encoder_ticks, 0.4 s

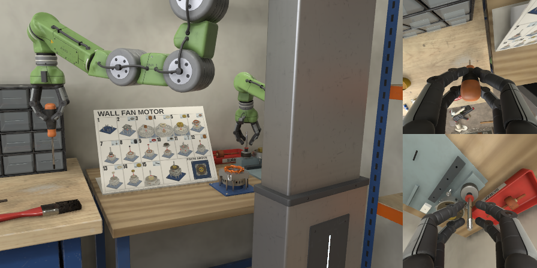R joints 8 -26 71 57 25 -110 -10, 495 -306 114, 16 -22 -96, 81 59 0, 20, tips 18 -18 147, 18 18 147, -18 18 147, -18 -18 146. L joints 35 9 71 36 111 158 144, 484 473 269, 0 0 -100, -38 -93 0, 7, tips 19 13 146, 18 -11 146, -18 -10 146, -18 12 146. Torso joints 841. Base. Camera -663 665 423, 83 -53 -19, -54 -84 1
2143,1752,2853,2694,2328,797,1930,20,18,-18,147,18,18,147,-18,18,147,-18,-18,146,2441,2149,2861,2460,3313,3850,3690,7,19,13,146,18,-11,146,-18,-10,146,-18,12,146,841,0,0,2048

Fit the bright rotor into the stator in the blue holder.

2144,1752,2853,2695,2328,797,1930,8,18,-11,147,18,11,147,-18,11,147,-18,-14,146,2441,2149,2862,2460,3312,3851,3690,0,17,4,143,20,7,137,-16,7,138,-16,-9,136,841,0,0,2048
